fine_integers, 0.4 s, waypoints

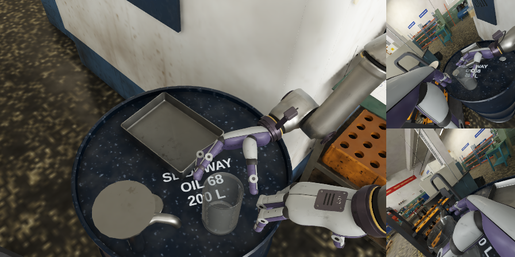R 553 -258 141, 37 88 -30, 92 -38 1, 106, tips 16 -12 136, 28 115 137, 5 116 138, -18 116 134. L 452 -102 247, 0 0 -100, -86 51 0, 106, tips 17 12 136, 28 -115 137, 5 -116 138, -18 -116 134. Camera 650 124 822, -4 -62 -79, -100 8 -1
55343,-25847,14074,-17584,-11772,-12897,10560,1646,-1222,13570,2838,11476,13731,550,11579,13784,-1762,11583,13386,45246,-10186,24740,-15559,27284,-10,10560,1653,1208,13575,2840,-11490,13726,550,-11557,13784,-1765,-11606,13377

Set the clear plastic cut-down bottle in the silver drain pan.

56219,-23677,10580,-17149,-11423,-13238,10560,1639,-1213,13573,2838,11469,13733,550,11575,13786,-1762,11577,13388,45243,-10184,24733,-15560,27293,-3,10560,1653,1208,13575,2840,-11490,13726,550,-11557,13784,-1765,-11606,13377
